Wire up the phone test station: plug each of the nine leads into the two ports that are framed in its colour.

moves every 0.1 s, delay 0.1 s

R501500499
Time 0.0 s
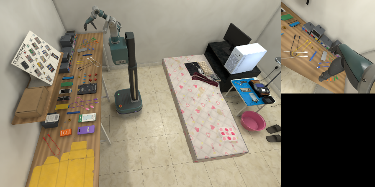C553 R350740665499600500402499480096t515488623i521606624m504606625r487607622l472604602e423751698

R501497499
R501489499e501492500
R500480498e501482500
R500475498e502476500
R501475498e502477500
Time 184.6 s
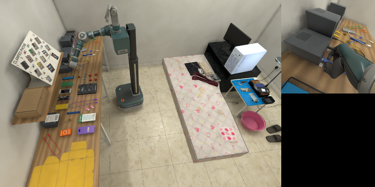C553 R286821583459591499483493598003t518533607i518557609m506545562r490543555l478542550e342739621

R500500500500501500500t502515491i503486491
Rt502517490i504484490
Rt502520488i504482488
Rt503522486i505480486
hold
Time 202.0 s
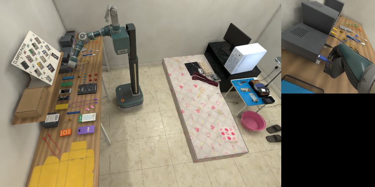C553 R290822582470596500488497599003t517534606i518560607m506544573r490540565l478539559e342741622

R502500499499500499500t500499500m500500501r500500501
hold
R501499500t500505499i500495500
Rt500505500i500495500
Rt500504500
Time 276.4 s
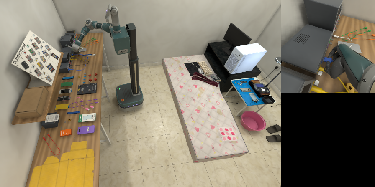C553 R276821649456589488491509599003t516535605i518560609m506546563r489543555l478542551e348733678

hold
Rt505526482i507472477
hold
hold
hold
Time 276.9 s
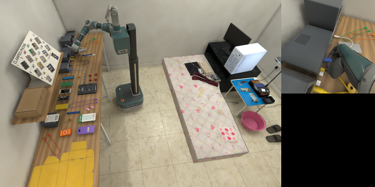C553 R276821649456589488491509599003t515536605i518561609m506546563r489543555l478542551e348733678

hold
R498499498t506524485i506474480
R499499499t503511494i503486493
R500499499t500499500i500499500
R500499499i499501500
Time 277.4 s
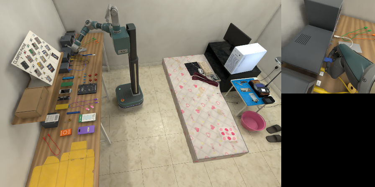C553 R276821649456589488491509599003t515535605i519560609m506546563r489543555l478542551e348733678

R500499499t499498500i499502500
Rt500498500i500502500
Rt500496501i500503499
Rt500496500i499503499
R501499499501500500500t500496500
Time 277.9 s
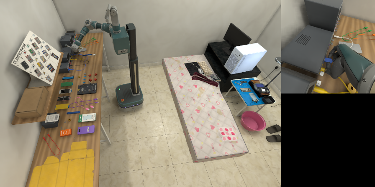C553 R275820649456589488491509599008t514532605i518564609m506546563r489543555l478542551e348732678

R502497499503500500500t502493500i500503499m500499505r500498504l500498504
R503494499506500501500t503493501i500502499m500498507l500499503
R507487499509500501500m500498507r501498507l501498506
R513480500511500501500t501500501m500500506l501500503
R523476502510500501500t500502501i500499500m500500505r500500502l500500503
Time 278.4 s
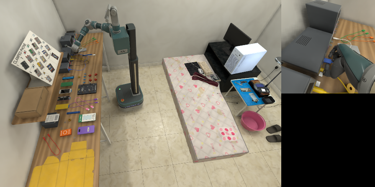C553 R277817649456589496491500600016t517524606i517567608m506543570r490541561l478540555e348730677

R531475504508500501500r500500502l500500502
R536477505t500502500r500500502
R536482505r500500502e510487517
R529488504r500500502l501500501e508491513
R521493502
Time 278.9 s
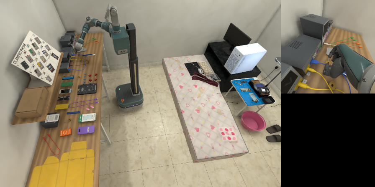C553 R293806652454589504490491599013t517527606i517567608m506543574r490541565l478540558e352723685

R511497500r500499501
Rl500499501
hold
hold
hold
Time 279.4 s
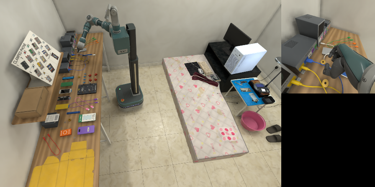C553 R296805652455589504491491599013t517528606i517566608m506543574r490540566l478539560e353723686

B498495500
B494487500
B489476500
B484467500
B480459500
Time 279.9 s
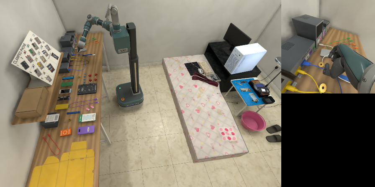C553 R298805661455589504491491599013t517528606i517566608m506543574r490540566l478539560e355723695

B478454501
B477452501
B477451501
B478452501
B479455501
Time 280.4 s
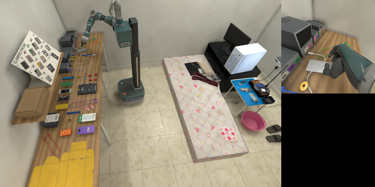C553 R303805690455589503490491599013t517528606i517566608m506543574r490540566l478539560e359723721

B482461500
B485468500
B489477500
B493487501
hold
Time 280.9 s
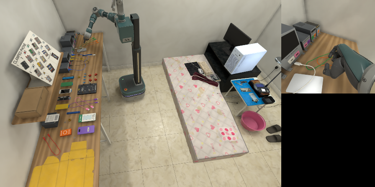C553 R305805704455589503490491599013t517528606i517566608m506543574r490540566l478539560e361723737

hold
hold
hold
hold
hold
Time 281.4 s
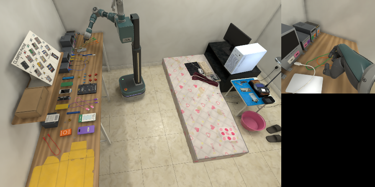C553 R305805703455589503490491599013t517528606i517566608m506543574r490540566l478539560e362723737

hold
hold
hold
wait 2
R503500498500504500500
R505501495500509500500
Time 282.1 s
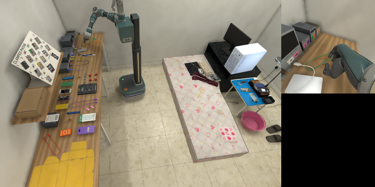C553 R305805703455589504492491599013t517528606i517566608m506543574r490540566l478539560e361723737

R507502490500516500500
R509503486500522500500
R511505483500529499500
R513505481499534499500
R514505480499536499500e486511463
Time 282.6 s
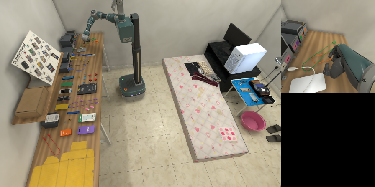C553 R310807696462589524539492592013t517528606i517566608m506543574r490540566l478539560e354729724

R514504480499535500500e488506464
R513502480500535500500e490501464
R513501481500536499500e492500466
R513500480499536499500e494501470
R513501480499536500500
